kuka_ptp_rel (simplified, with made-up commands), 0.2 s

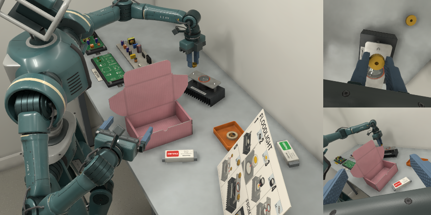R joints 6 46 34 114 -50 90 -36, 349 -296 393, 23 97 -12, 96 -25 -12, 110. L joints 72 62 -75 79 -97 87 152, 500 420 145, 0 -2 -100, 70 71 -2, 27. Torso joints 489. Base. Camera 584 -1323 1267, -11 78 -61, 99 8 -7

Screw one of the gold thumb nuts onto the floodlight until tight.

R: PTP_REL {A1 -0.04, A2 -0.02, A3 0.06, A4 -0.03, A5 0.02, A6 0.06, A7 -0.03}
L: PTP_REL {A1 -1.70, A2 -0.33, A3 -0.42, A4 -0.79, A5 -0.48, A6 -2.11, A7 -0.42}
L: GRIP(0.5)
